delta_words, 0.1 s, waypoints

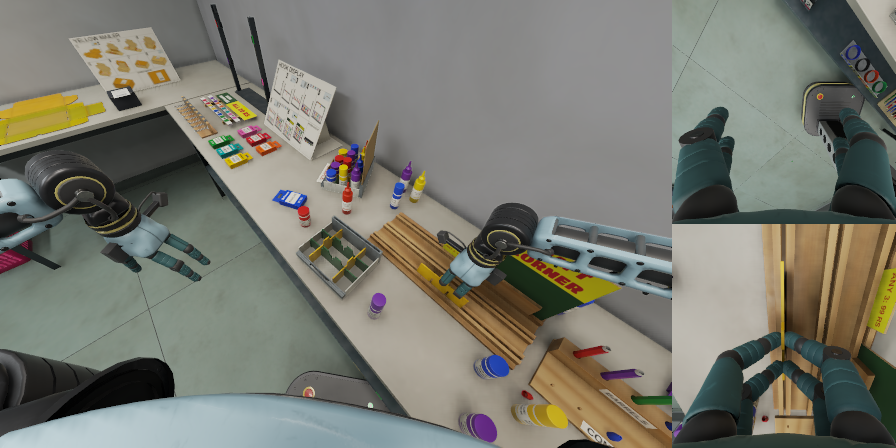R 286 518 225, -1 100 -1, 76 1 65, 0, tips 19 -8 130, 19 6 130, -19 4 131, -19 -7 131. L -346 417 226, 0 100 0, 99 0 -15, 112, tips 19 66 131, 19 -66 131, -19 -66 131, -19 66 131. Base. Camera 598, 0 78 62, 100 0 0

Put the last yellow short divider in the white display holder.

R up 9 tipaway 0t500511495i500482490m500480489r500519490 L left 1 B501500500
